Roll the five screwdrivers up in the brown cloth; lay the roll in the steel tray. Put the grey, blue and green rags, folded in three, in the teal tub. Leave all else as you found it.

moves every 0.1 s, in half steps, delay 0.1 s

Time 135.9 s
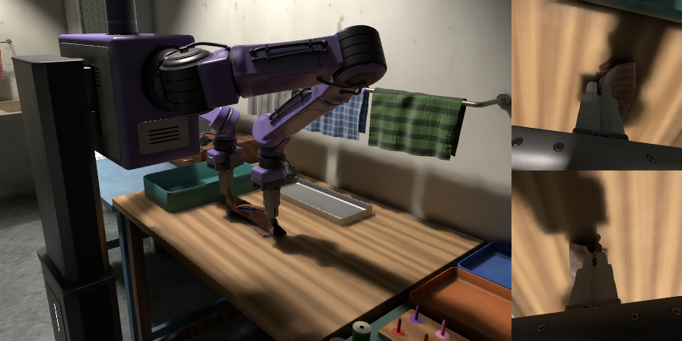C519 R510618509500600500420500439003e544516448 L479618549500600500580500561003e421552608

R518484513 L520482514
R521484515 L521484515
R521486518 L523486517
R520488517 L521488515
R514492511 L514492511
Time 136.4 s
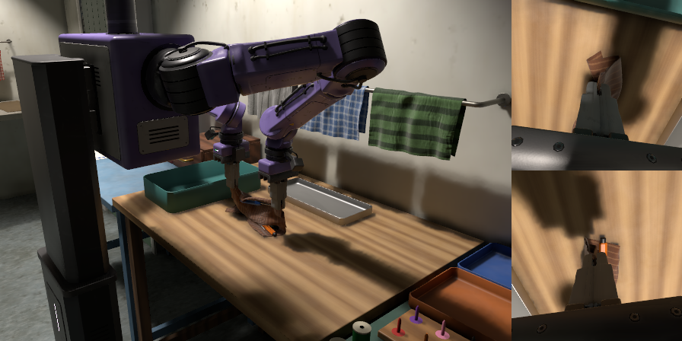C519 R515614513500600500420500439003e544513449 L484614552500600500580500560003e423548608

hold
hold
hold
hold
hold
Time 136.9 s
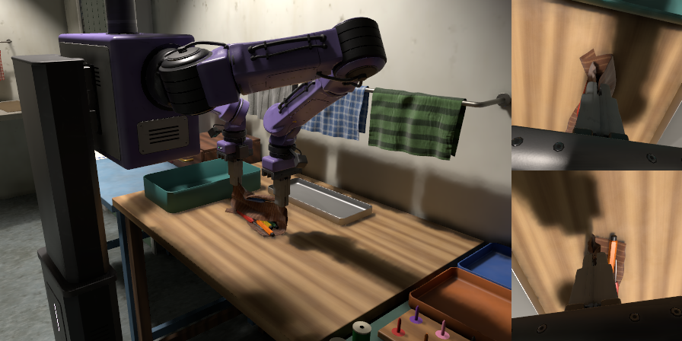C519 R516613514500600500420500439003e544513449 L485613553500600500580500560003e423548608

hold
hold
R510500507e501506501 L510500507e503506497
R518500515e501508504 L518500515e503506497
R526500520e501508507 L527502521e506504497
R527502521e500506508 L527502521e506502497
